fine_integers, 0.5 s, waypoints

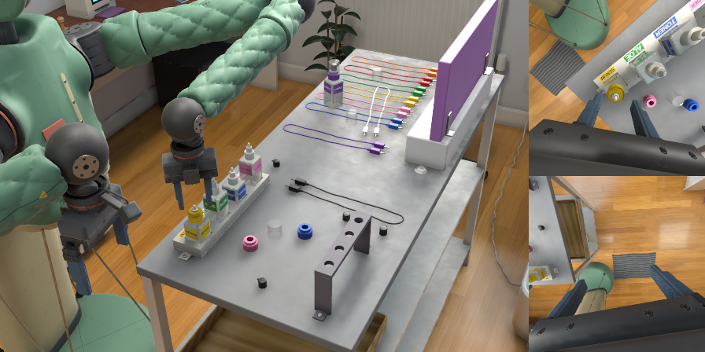R 524 -444 287, 0 0 -100, 0 -100 0, 110. L 500 -70 126, 1 0 -100, 88 48 1, 50. Base. Camera 1051 -1091 998, -29 76 -58, 95 32 -4
52373,-44397,28668,31407,0,-39,11000,49996,-6959,12616,16047,26966,71,4986,0,0,0

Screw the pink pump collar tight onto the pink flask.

52357,-44393,28659,31399,1,-21,11000,52795,-6371,14820,5968,30852,80,5286,0,2,-2
